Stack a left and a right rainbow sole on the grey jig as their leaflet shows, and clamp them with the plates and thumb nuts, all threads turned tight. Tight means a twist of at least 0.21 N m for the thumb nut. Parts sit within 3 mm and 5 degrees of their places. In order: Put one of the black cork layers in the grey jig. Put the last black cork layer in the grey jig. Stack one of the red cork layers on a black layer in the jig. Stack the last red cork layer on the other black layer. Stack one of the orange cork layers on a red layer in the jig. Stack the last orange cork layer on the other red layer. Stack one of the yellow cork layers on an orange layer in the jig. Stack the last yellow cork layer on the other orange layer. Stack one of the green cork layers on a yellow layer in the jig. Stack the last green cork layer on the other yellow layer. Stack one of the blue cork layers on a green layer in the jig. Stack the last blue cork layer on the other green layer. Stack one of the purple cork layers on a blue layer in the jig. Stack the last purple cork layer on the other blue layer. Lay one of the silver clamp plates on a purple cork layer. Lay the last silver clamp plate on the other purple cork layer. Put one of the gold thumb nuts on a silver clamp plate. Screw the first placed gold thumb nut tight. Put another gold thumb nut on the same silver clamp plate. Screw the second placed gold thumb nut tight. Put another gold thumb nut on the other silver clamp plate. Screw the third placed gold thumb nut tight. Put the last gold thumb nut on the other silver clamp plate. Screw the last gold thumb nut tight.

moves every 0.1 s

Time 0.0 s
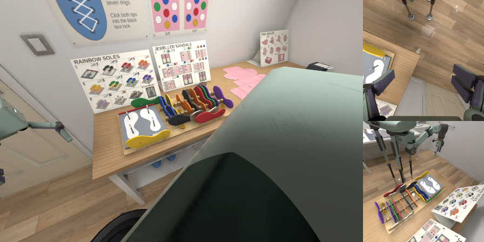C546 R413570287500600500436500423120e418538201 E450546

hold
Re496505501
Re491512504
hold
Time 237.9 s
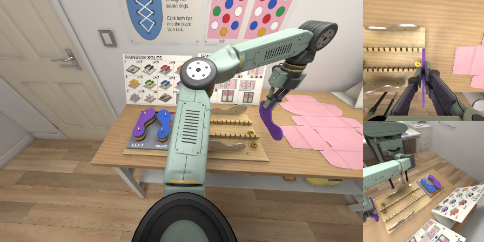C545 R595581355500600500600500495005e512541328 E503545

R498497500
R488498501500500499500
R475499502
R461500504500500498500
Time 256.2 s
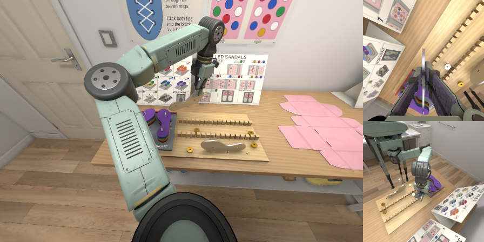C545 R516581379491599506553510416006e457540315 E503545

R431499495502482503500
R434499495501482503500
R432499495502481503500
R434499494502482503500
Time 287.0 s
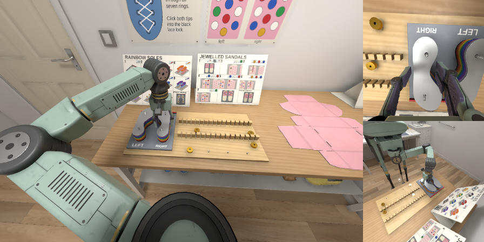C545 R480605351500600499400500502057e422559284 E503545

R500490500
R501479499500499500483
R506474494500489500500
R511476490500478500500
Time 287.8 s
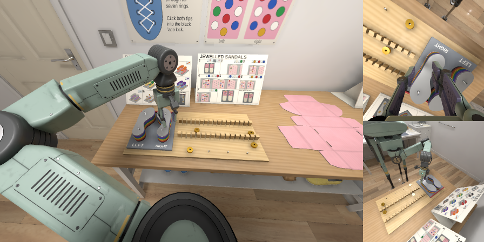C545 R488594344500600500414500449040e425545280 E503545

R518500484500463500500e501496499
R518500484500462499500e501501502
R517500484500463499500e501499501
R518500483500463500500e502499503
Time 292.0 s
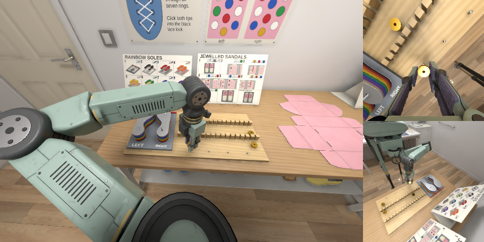C545 R510605323500600500560500420025e427551288 E503545

R493459504500482500500
R489474506499469500500e499488489
R486486508499462500500e497497491
R486493508500462500500e497493487
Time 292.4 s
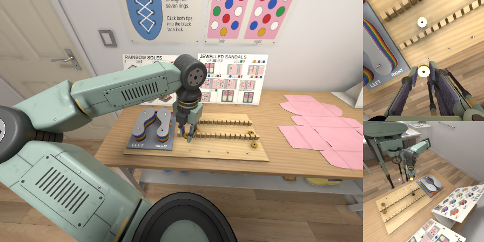C545 R505594326501600500589499455025e426545283 E503545

R486497509500462500500e496498490
R486499508500462501500e496501493
R485500508500461501500e496502493
R485500508500461501500e495503493
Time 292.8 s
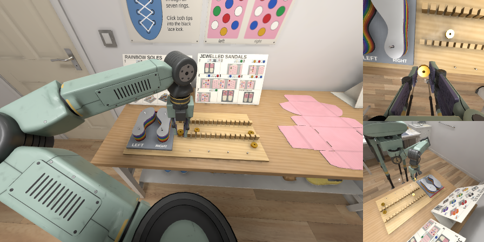C545 R499594329500600500599500510025e425544279 E503545

R486500508500462500500e497498491
R486500508500462500500e497499492
R486499508501462500500e498501494
R486500508501463500500e499496491
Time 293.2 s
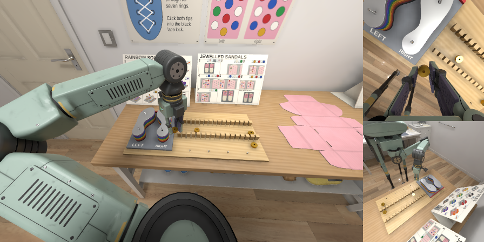C545 R493594333500600500579499562025e423545276 E503545

R486500508500462500500e498500494
R486500508500461500500e498501496
R486500508500461500500e500497494
R486500508500461501500e499501497
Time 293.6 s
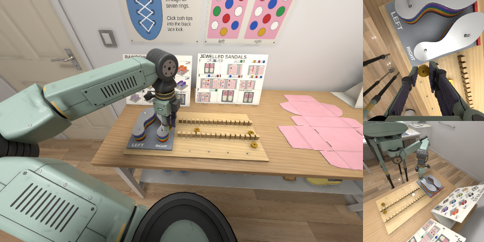C545 R487594336500600500533500595025e423544273 E503545

R487500508500462500500e498502497
R486500508500462500500e501493493
R486500508500462500500e503487491
R487501507500464500500e499501497
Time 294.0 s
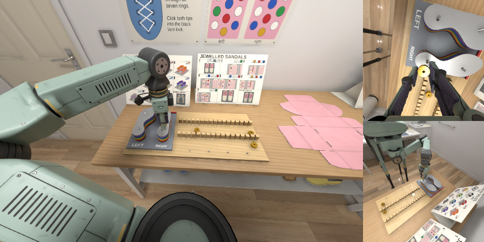C545 R481594340500600500477500597025e423542271 E503545

R490506506500472500500e496509501
R493510504500481500500
R497507502500491501500
hold
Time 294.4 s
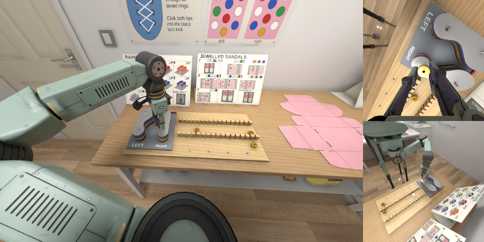C545 R478597341500600500454500589025e422544271 E503545

hold
hold
R500501500500496500500
R500503500500493500500
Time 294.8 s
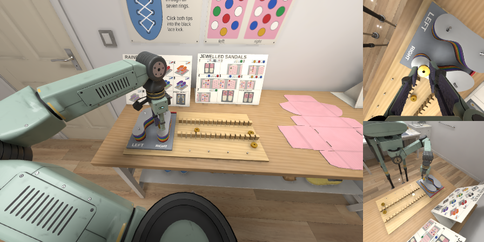C545 R478597341500600500451500587025e422544271 E503545

R500505499500494499500
R500505499
R500503500
hold
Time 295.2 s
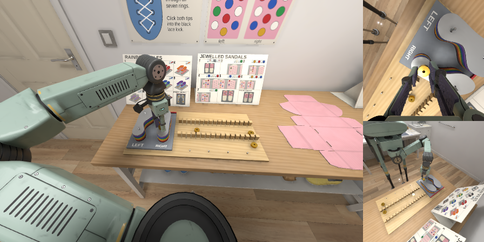C545 R479599341501600500448500585025e422544270 E503545

hold
R500500500
R500501500
R500505500
R500508500
R500506500
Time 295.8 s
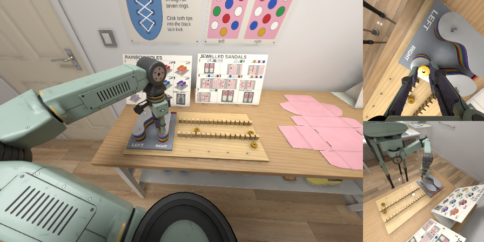C545 R479601341501600500448500586025e422545271 E503545

hold
hold
R500501500500523500500
R500501500500546500500
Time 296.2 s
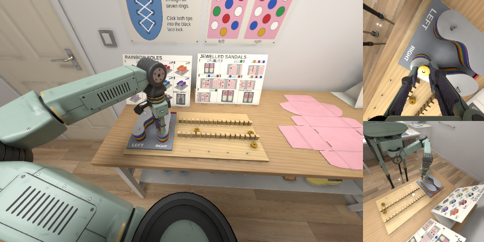C545 R478601341500600500459500591025e421546271 E503545

R500501500500556500500e493526509
R500501500500556500500
R500501500501556500500
R500501500501558500500e498510503
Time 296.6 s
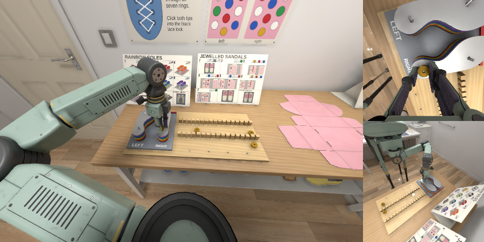C545 R478601341500600500539500592025e419556275 E503545

R500501500500557500500e499505502
R501501500500556500500e500498499
R501501500500556500500e500502501
R501501500500557500500e500498499
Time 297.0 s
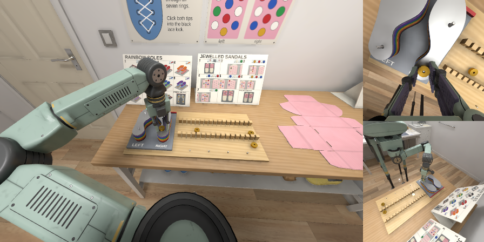C545 R478601341500600500594500534025e419556275 E503545

R501501500500557500500e500502501
R501501500500556500500e500500500
R501501500500558500500e500502501
R501501500500557500500e500499500
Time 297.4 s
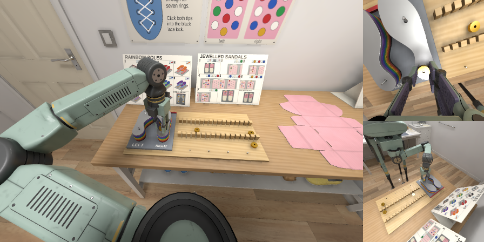C545 R478601341500600500588500452025e419556275 E503545

R501501499500556500500e500502501
R501501499500557500500e501498500
R501501499500556500500e501500501
R501501499500556500500e501498500
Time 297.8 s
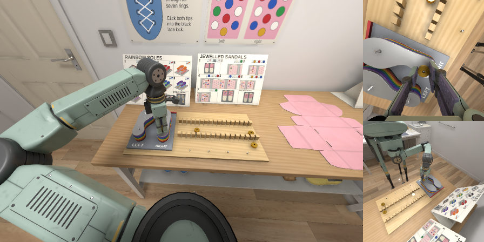C545 R478601341500600500525500403025e419556275 E503545

R501500499500556500500e501499501
R501500499500557500500e500504502
R501500499500558500500e500501501
R501500499500557500500e500501501
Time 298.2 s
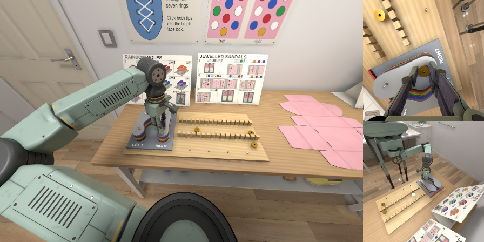C545 R478601341500600500445500416025e419557275 E503545

R501500499500557500500e500498499
R500500499500556500500e500501500
R500500499500556500500e500497498
R500500499500556500500
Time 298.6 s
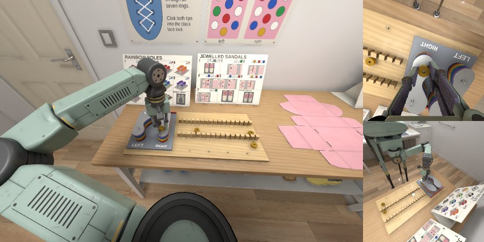C545 R478601341500600500401500485025e419556275 E503545

R500500499500556500500
R500500499500553500500e498519507
R500500499500532500500
R500500499500513500500
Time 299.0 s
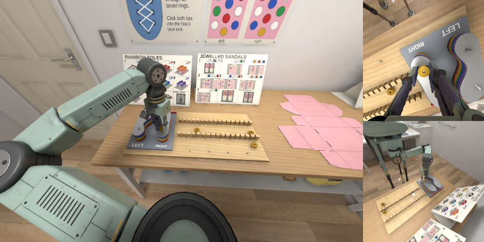C545 R479601341500600500414500551025e418562277 E503545

hold
hold
R500500500500498500510
R499500500500492500508
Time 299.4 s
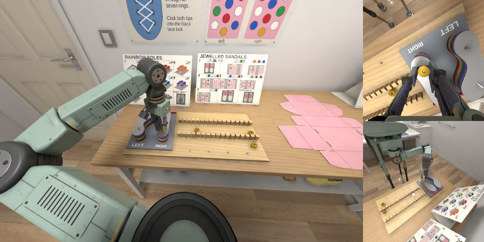C545 R479601341500600500415500552027e418562277 E503545

R499500500500473500500
R500500500500454500500
R500500500500446500500
R500500500500444500500e504475491
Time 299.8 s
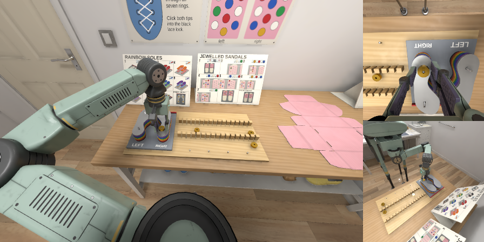C545 R478601341500600500400500498034e419557275 E503545

R500500500500444500500
R500500500500442500500
R500500500500442499500e504487495
R500500500500443499500e502494497
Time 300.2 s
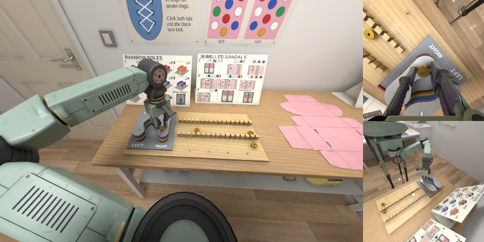C545 R478602341500600500435500424034e421548272 E503545

R500500500500443500500e500499499
R500499500500443500500e501498500
R500500500500443500500e499504501
R500500500500443500500e500499499
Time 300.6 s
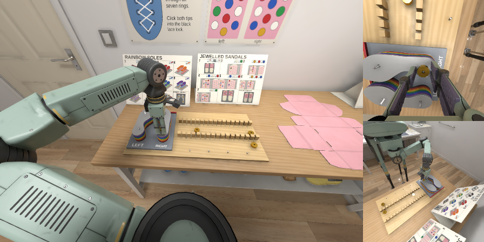C545 R478601341500600500512500401034e421547272 E503545

R500500501500443500500e499501500
R500500500500444500500e500500500
R500500500500444500500e499503501
R500500500500443500500e500498499
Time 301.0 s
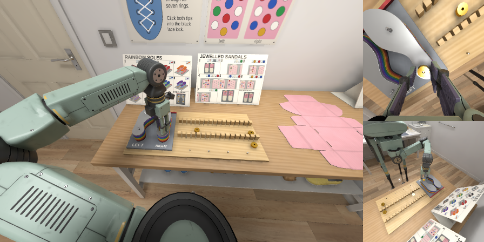C545 R478601341500600500582500442034e421548272 E503545

R500500500500443500500e500500500
R500500500500443500500e499503501
R500500500500443500500e500501500
R500500500500444500500e500500500
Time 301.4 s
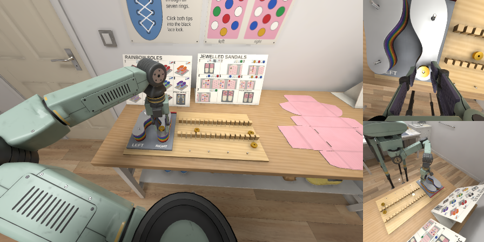C545 R478602341500600500598500522034e421548272 E503545

R500500500500443500500e501498499
R500500500500442500500e500500500
R500500500500443500500e501498500
R500500500500443500500e499504502
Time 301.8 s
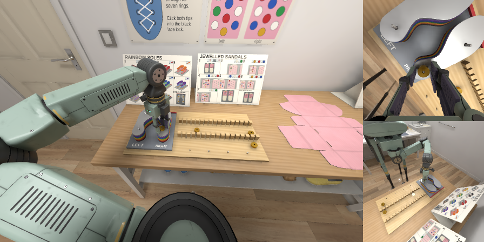C545 R478601341500600500548500587034e421547271 E503545

R500500500500443500500e501497499
R500500500500443500500e503490497
R500500500500444500500e502493498
R500500500500447500466
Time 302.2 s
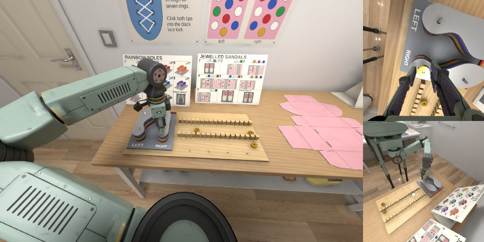C545 R478602341500600500467500594034e421545271 E503545

R500500500500469500500e502494498
R500499500500495500500
R500500500500524500500
R500500500500546500500
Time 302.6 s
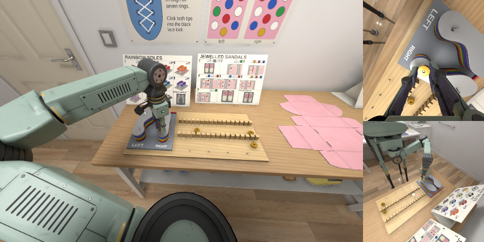C545 R478602341500600500455500589026e421546271 E503545

R499500500500555500500
R499500500500557500500
R499500500500556500500e495527510
R500500501500556500500e498515507
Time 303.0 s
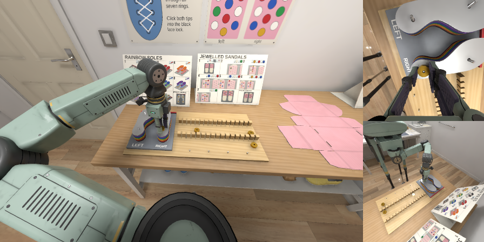C545 R478602341500600500536500593025e419556274 E503545

R500500501500557500500e500504503
R500500501500557500500e500497499
R500500501500558500500e500499500
R500500501500557500500e500498499
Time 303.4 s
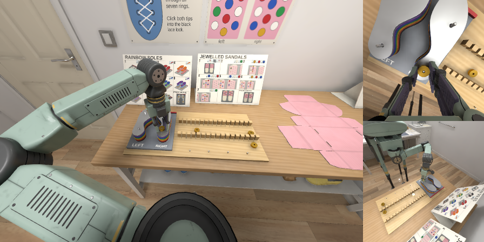C545 R478602341500600500593500537025e419557275 E503545

R500500501500557500500e500500500
R500500501500557500500e499504501
R500500501500557500500e500500500
R501500500500556500500e500500500
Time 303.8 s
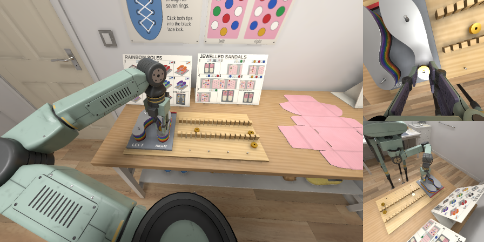C545 R478601341500600500590500456025e419557275 E503545

R501500500500557500500e500497499
R501500500500557500500e500499500
R501500500500557500500e500498499
R501500500500557500500e500500500
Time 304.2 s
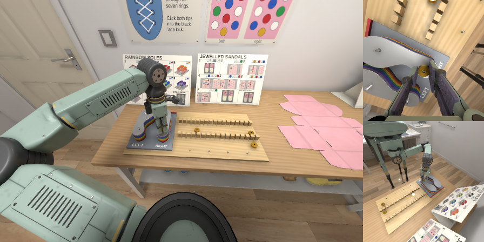C545 R478601341500600500527500404025e419556275 E503545

R501500500500557500500e500498499
R501500500500557500500
R500500499500558500500e500499499
R500499499500557500500e500499499
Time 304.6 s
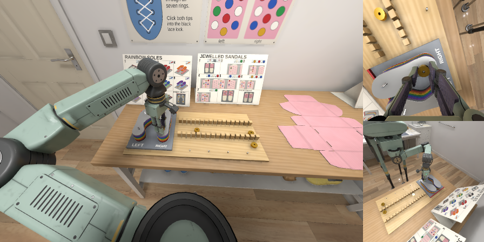C545 R478602341500600500446500416025e419557275 E503545

R500499499500557500500e500496497
R500499499500557500500e500501500
R500499499500557500500e500497498
R500499499500557500500e500502501
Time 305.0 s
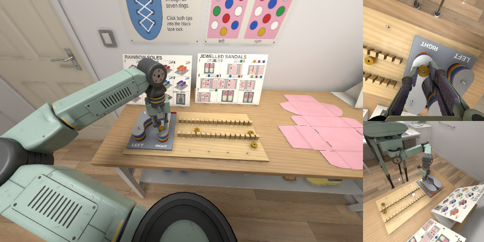C545 R478602341500600500401500483025e419556275 E503545

R500499499500557500500
R500499499500552500500
R499499500500535500500
hold
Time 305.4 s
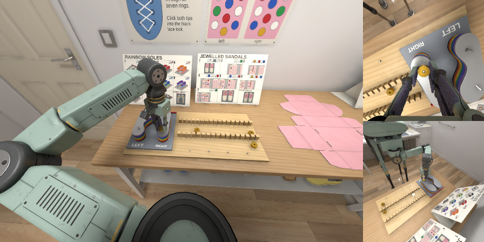C545 R479602341500600500414500551025e418562277 E503545

R499499500
hold
R499499500500499500510
R499500500500498500509
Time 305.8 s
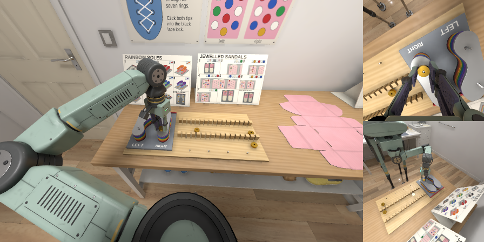C545 R478601341500600500415500552028e418563277 E503545

R499500500500493500500
R500501500499474500500e501487495
R501500500499454500500
R500500500500445500500
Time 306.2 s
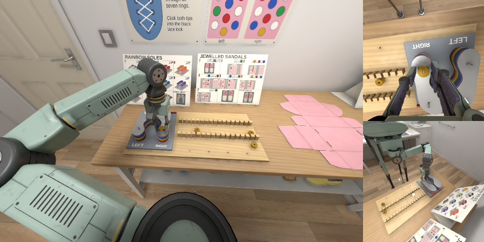C545 R478602341500600500400500508034e419558276 E503545

R500500500500443500500
R500500500500444500500
R500500500500443500500
R500499500500442500500e502489495
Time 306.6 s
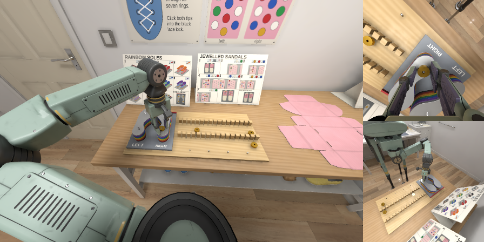C545 R478602341500600500427500432034e420549272 E503545

R500500500500443500500
R500500500500444500500e500500500
R500500500500444500500e500498498
R500500500501444500500e499502499
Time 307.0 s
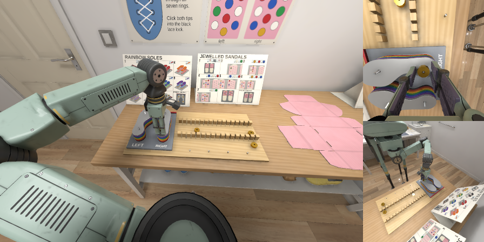C545 R478602341500600500501500400034e421547272 E503545

R500500500500442500500e500500499
R500500500500443500500e499503501
R500500500500443500500e500499500
R500500500500443500500e500500500
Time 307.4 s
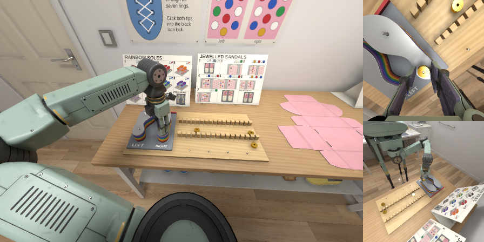C545 R478602341500600500576500434034e421547271 E503545

R500500500500444500500e499503501
R500500500500443500500e500501500
R500500500500443500500e500500500
R500500500500444500500e501498500
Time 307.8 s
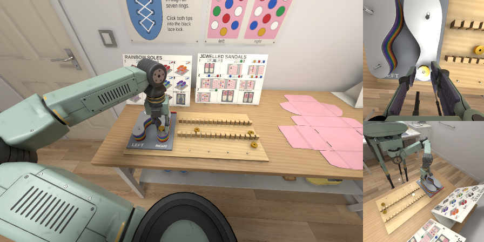C545 R478602341500600500599500513034e421548272 E503545

R500500500500443500500e500499500
R500500500500444500500e501497499
R500500500500443500500e499504501
R500500500500442500500e500499499
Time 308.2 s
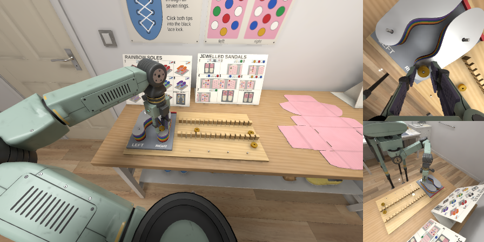C545 R478602341500600500557500582034e421547271 E503545

R500500500500442500500e500501501
R500499500500444500500e501495498
R500500500500444500500e501497499
R500500500500443500500e502495499
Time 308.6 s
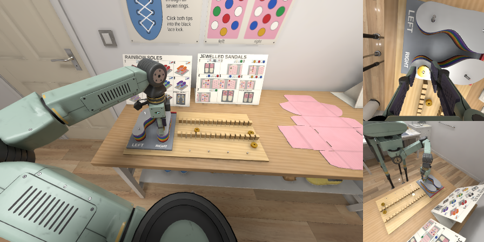C545 R478602341500600500477500597034e421546271 E503545

R500500500500447500466
R500500500500469500500
R500500499500495500500
R500500500500524499500
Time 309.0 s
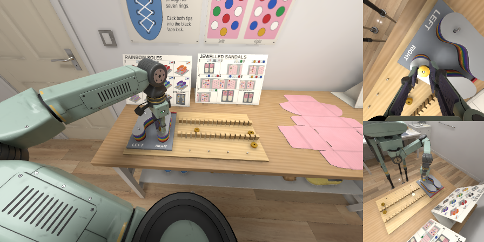C545 R478602341500600500448500586026e422543270 E503545

R500500500500546500500e492524508
R500500501500555500500
R500500501500558500500
R500500500500557500500
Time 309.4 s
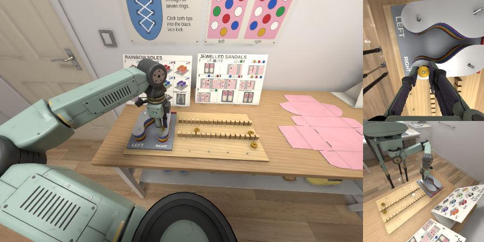C545 R478602341500600500525500597025e420553273 E503545

R500500500500556500500
R500500500500557500500e499507503
R501500500500556500500e500501501
R501500500500558500500e501496499
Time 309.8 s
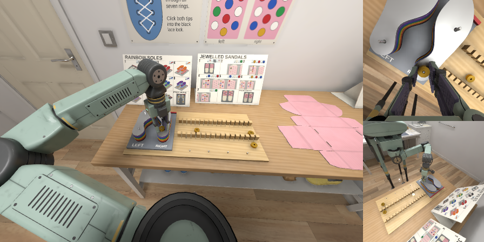C545 R478602341500600500588500547025e419557275 E503545

R501500500500558500500e500500500
R500500500500557500500e500499499
R500500500500556500500e500500500
R500500500500557500500e501497499
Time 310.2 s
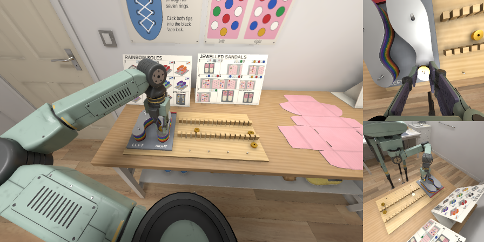C545 R478602341500600500594500465025e419557275 E503545

R500500500500558500500
R500500499500558500500e500501500
R500499499500557500500e500500500
R500499499500556500500e501496499
